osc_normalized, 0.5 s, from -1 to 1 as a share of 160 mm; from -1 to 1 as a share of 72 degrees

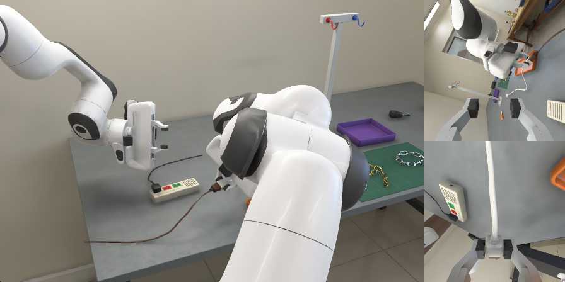R 667 20 92, -29 42 -86, -22 -90 -37, 25. L 642 210 191, 28 -96 6, -29 -15 -95, 43. Camera -153 -465 753, 74 47 -48, 54 -84 1

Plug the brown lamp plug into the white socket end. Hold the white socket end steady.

[-0.077, -0.043, -0.342, -0.270, -0.001, 0.028, 1.00, -0.001, 0.168, 0.075, 0.000, 0.000, 0.000, -0.08]
